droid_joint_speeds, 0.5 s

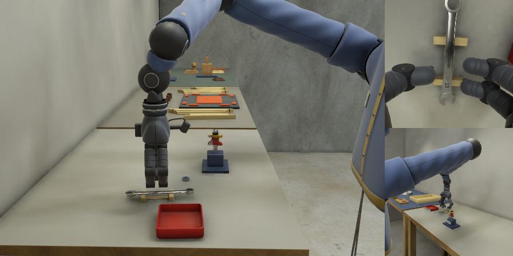R joints 115 1 -111 94 -68 23 80, 700 192 44, 0 -1 -100, -23 97 -1, 31, tips 0 -28 159, 15 26 161, -15 26 160. Torso joints 563. Base. Camera 447 1229 440, 15 -96 -23, -99 -15 -1

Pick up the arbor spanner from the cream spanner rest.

[-0.06, 0.00, -0.02, 0.02, 0.03, -0.07, 0.03, 0.80, 0.000, 0.000, 0.000, 0.000, 0.000, 0.000, 0.000, 0.000, 0.000, 0.001, 0.000, 0.000, 0.000]
